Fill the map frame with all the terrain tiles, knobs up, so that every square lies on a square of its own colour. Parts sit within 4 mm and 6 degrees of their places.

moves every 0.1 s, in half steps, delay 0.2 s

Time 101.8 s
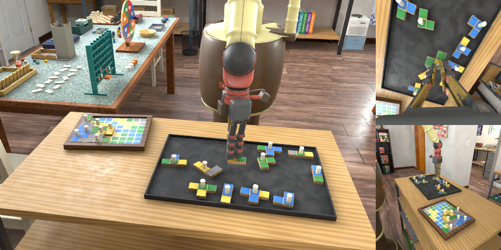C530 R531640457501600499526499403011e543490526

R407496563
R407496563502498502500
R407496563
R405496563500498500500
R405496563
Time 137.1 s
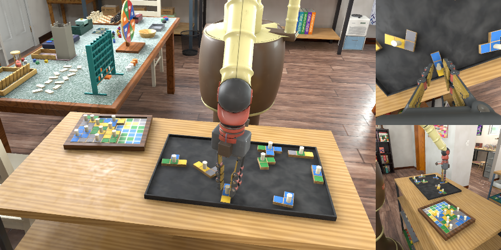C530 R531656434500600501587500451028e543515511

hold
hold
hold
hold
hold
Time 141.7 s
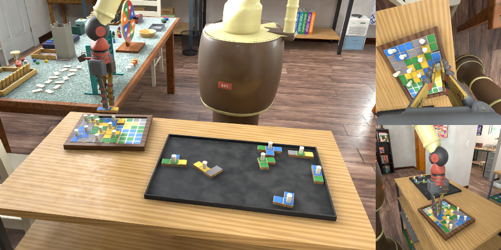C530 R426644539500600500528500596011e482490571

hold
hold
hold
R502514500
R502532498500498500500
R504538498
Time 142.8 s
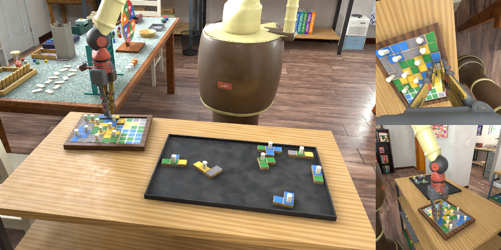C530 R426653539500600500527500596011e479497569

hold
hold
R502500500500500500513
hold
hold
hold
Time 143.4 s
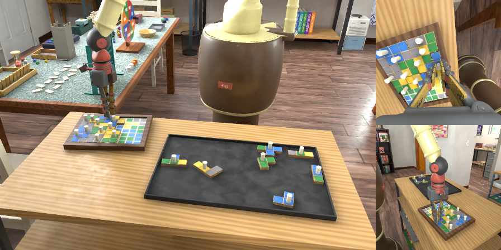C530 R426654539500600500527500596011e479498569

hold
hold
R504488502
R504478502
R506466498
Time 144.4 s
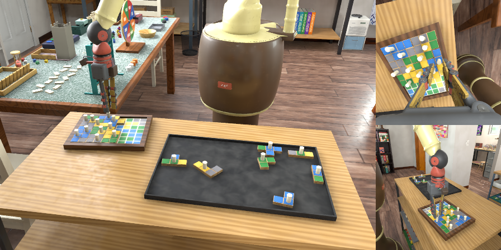C530 R431646537500600500528500596024e485490568

R602496456500502500500
R602498454500504498500
R602498454
R602498454500502498500
R602496454498502500500
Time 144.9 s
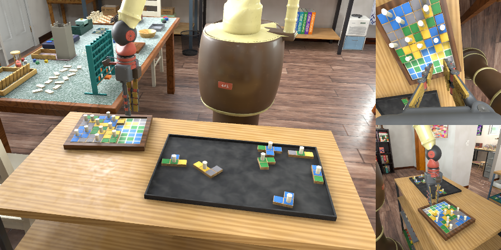C530 R456645525500600500531500595028e498484559

R604496454498504498500
R602496454
R602496454500502498500
R602498454500502498500
R600498454498504498500
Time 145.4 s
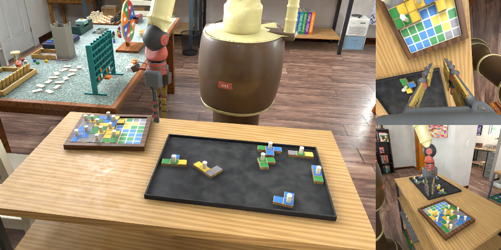C530 R483644512500600500533500594028e514481550

R600498454
R600496454498502498500
R602496454500502498500
R600496454500504498500
R600498454
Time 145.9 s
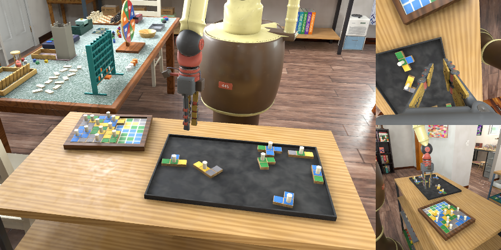C530 R510644500500600500536500593028e530480542

R600496454498502498500
R600496454498502498500
R598496454498504498500
R598498456
R598498456500502498500
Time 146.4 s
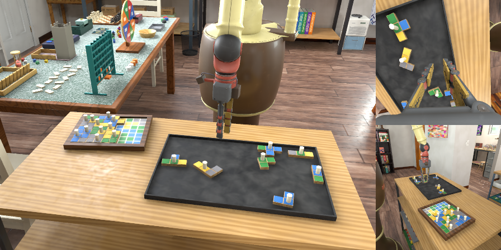C530 R537644487499600500538500592028e547482535

R600496454500502498500
R600496454498504498500
R600496454498504498500
R598496456
R598498454498502498500
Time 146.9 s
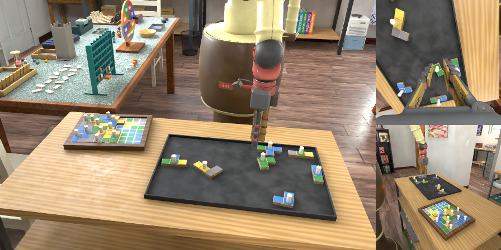C530 R563645475499600501541500591028e564485530

R598500454498504498500
R598506456
R594512455500502498500
R581516462500502498500
R563514471
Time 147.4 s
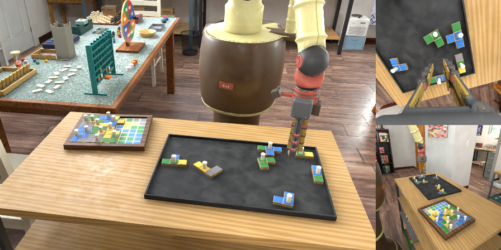C530 R590646463499600501543500590028e579493525

R542508481498502498500
R525502492
R510498497
R502496500498500498500
hold
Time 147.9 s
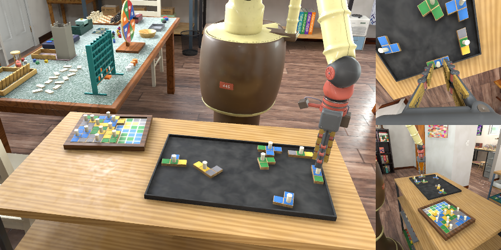C530 R603650457499600501545499590028e585499522

hold
hold
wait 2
R496496506
hold
hold
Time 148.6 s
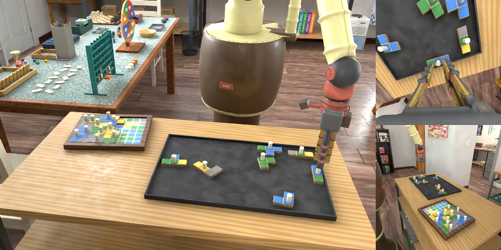C530 R603650456500600501545499590028e585499522

hold
R500510502
R498524502
R498528504
R498520502
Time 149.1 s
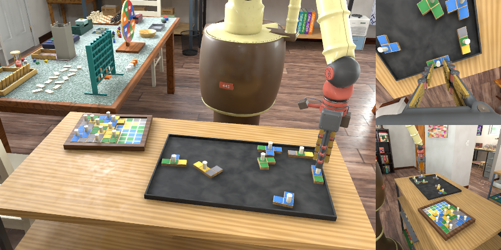C530 R603651457500600501545499590028e585501521

R500510502
hold
R500496504
R500496504500500500472
hold
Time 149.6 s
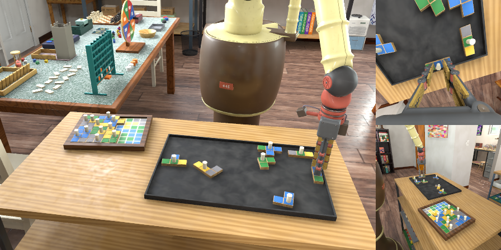C530 R603656457500600501545499589028e585503520

hold
R498496504
hold
hold
hold
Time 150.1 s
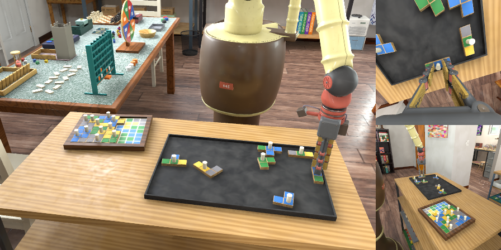C530 R603656457500600501545499590017e585503520

hold
hold
hold
hold
hold
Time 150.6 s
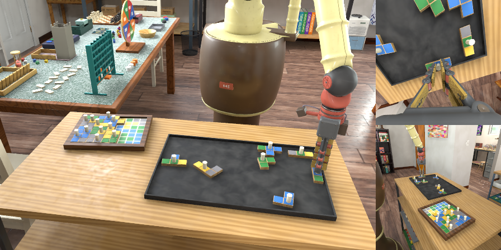C530 R603656457500600501545499590012e585503520

R500480502
R500460502
R498440502
R494432506500502500500
R475440510500508500500
R453456516500516500500
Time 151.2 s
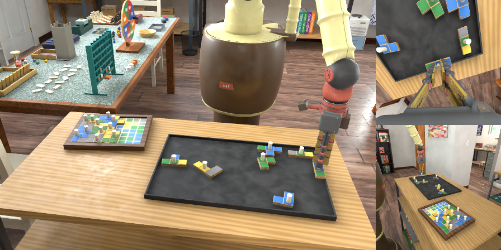C530 R603647457500600500545500589012e584496524

R424478524502522500500
R401490528502526500500
R391496531502528500500
R391496531500528500500
R393496534500528502500
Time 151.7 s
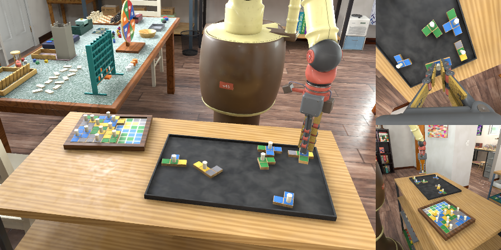C530 R585640462501600501560499580012e572488528

R393498536500528502500
R391496533500528502500
R391496533500528502500
R391496531502528502500
R391496531502528502500
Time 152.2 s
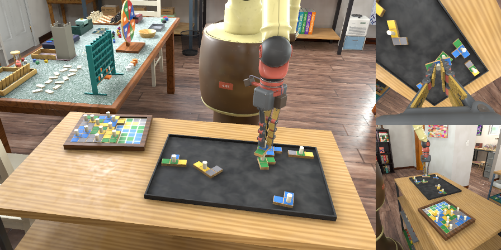C530 R556640470501600500579499562012e555484531

R391498531500528502500
R391496533500528502500
R391496533500528502500
R391496533500528502500
R391496531500528502500
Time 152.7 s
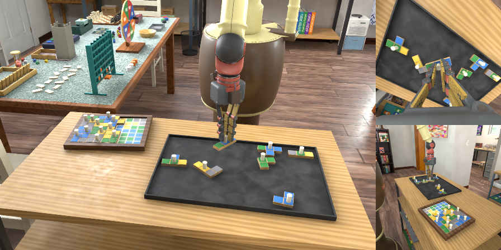C530 R527640478501600500592499539012e538483535

R391496531502528502500
R391496531502528502500
R391498533500528502500
R391496531500528502500
R391496531500528502500
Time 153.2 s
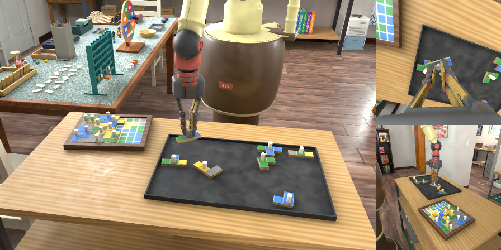C530 R498640486501600501599499514012e522484540

R391498531500530502500
R393504534500528500500
R397508532500528502500
R403510528500528502500
R420510524502522502500
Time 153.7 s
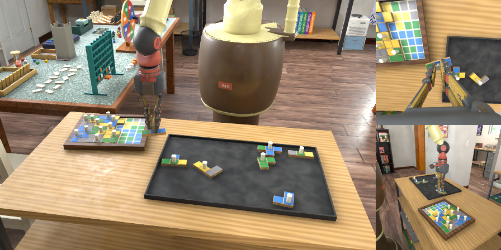C530 R469641494502600500599498488012e506489546

R442510517502516502500
R465504509500510502500
R483500507
R496496504
Re485500481
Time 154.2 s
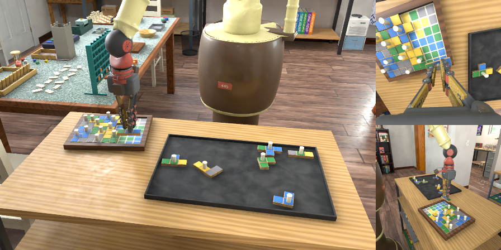C530 R452644498501600500596499472012e498493548

hold
hold
R504514498
R504530498500502500500
R504536500
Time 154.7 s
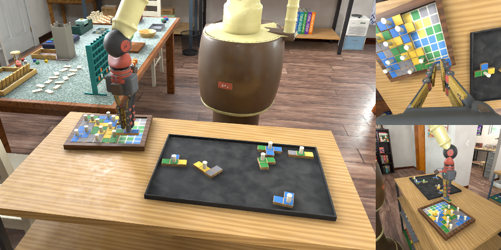C530 R451644498501600500596499472012e497494547

R502528498
R502518498
R504512500
R504506500
R504504500
